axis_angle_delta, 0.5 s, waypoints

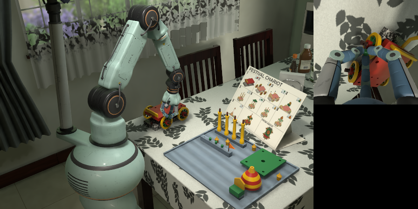R 382 -29 99, 1 19 -98, 26 95 18, 8, tips 0 -12 146, 11 6 146, -10 6 147. Base. Camera -853 -871 961, 71 53 -47, 57 -82 -6

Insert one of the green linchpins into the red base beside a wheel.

position: 0.0 -0.1 -1.4; rotation: -0.48 -0.75 -0.46 1.1; gripper: 0.0; thumb: 0.0 0.3 -0.2; index: -0.4 -0.2 -0.2; middle: 0.4 -0.3 -0.2
